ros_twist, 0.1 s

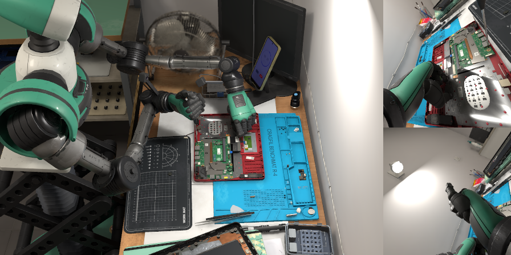R 466 71 221, 93 12 35, 8 -99 12, 0, tips 54 100 77, 23 46 56, 5 44 53, -13 42 46, -29 40 44. L 547 111 10, 1 -1 -100, -26 96 -2, 1, tips 18 -35 107, 18 -59 108, 6 -43 74, -10 -40 66, -22 -39 60. Base. Camera 438 -1183 1246, -2 73 -68, 100 -3 -6

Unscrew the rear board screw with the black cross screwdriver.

right_twist: {linear: {x: 0.001, y: 0.001, z: -0.009}, angular: {x: 0.00, y: -0.01, z: 0.09}}
right_gripper: {position: 0.000}
right_thumb: {thumb_x: 0.000, thumb_y: 0.000, thumb_z: 0.000}
right_index: {index_x: 0.000, index_y: 0.000, index_z: 0.000}
right_middle: {middle_x: 0.000, middle_y: 0.000, middle_z: 0.000}
right_ring: {ring_x: 0.000, ring_y: 0.000, ring_z: 0.000}
right_little: {little_x: 0.000, little_y: 0.000, little_z: 0.000}
left_twist: {linear: {x: 0.000, y: 0.000, z: 0.000}, angular: {x: 0.00, y: 0.00, z: 0.00}}
left_gripper: {position: 0.001}
left_thumb: {thumb_x: 0.000, thumb_y: 0.000, thumb_z: 0.000}
left_index: {index_x: 0.000, index_y: 0.000, index_z: 0.000}
left_middle: {middle_x: 0.000, middle_y: 0.000, middle_z: 0.000}
left_ring: {ring_x: 0.000, ring_y: 0.000, ring_z: 0.000}
left_little: {little_x: 0.000, little_y: 0.000, little_z: 0.000}
cmd_vel: {linear: {x: 0.000, y: 0.000}, angular: {z: 0.00}}
